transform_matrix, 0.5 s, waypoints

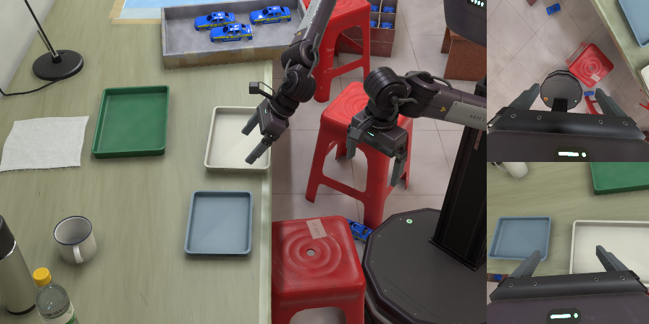R 496 -383 115, 50 -34 -80, -62 -79 -5, 110. L 442 -43 230, 0 0 -100, 0 -100 0, 110. Camera 1280 487 1142, -48 -55 -68, -73 68 -3
right matrix: 0.611 -0.617 0.497 0.496 -0.518 -0.786 -0.338 -0.383 0.599 -0.051 -0.799 0.115; gripper: 0.110
left matrix: 1.000 0.000 -0.002 0.442 0.000 -1.000 0.002 -0.043 -0.002 -0.002 -1.000 0.230; gripper: 0.110

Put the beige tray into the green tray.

right matrix: 0.564 -0.727 0.392 0.480 -0.597 -0.687 -0.416 -0.373 0.571 0.001 -0.821 0.084
left matrix: 1.000 0.000 -0.001 0.442 0.000 -1.000 0.001 -0.043 -0.001 -0.001 -1.000 0.230
